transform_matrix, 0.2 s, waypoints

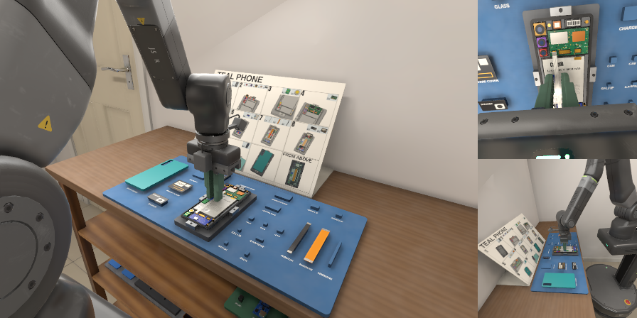R 477 69 49, 0 0 -100, -10 -100 0, 11. Camera 44 -223 384, 80 43 -43, 48 -88 1
matrix: 0.995 -0.099 -0.003 0.477 -0.099 -0.995 -0.001 0.069 -0.003 0.001 -1.000 0.049; gripper: 0.011

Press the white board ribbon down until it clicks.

matrix: 0.995 -0.101 -0.001 0.465 -0.101 -0.995 0.000 0.065 -0.001 0.000 -1.000 0.051; gripper: 0.000
